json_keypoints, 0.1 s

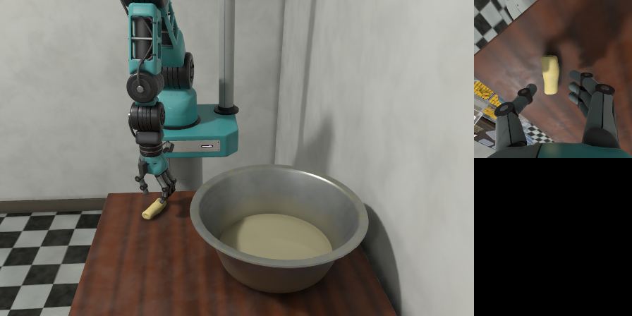R 360 -46 64, 0 1 -100, 46 89 1, 48, tips 0 -32 122, 19 30 123, 0 30 123, -19 30 123. Camera 1384 80 709, -88 8 -47, 8 100 2
{"arm": {"points": [360.1, -47.7, 184.3, 344.5, -75.9, 63.9, 375.6, -16.0, 64.7], "thumb": [0.0, -32.1, 121.9], "index": [19.3, 30.3, 123.1], "middle": [0.0, 30.3, 123.1], "ring": [-19.3, 30.3, 123.1]}}

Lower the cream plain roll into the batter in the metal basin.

{"arm": {"points": [360.6, -47.5, 158.9, 345.0, -75.9, 38.5, 376.3, -15.6, 39.4], "thumb": [0.0, -32.2, 121.9], "index": [19.3, 30.6, 123.1], "middle": [0.0, 30.6, 123.1], "ring": [-19.3, 30.6, 123.1]}}
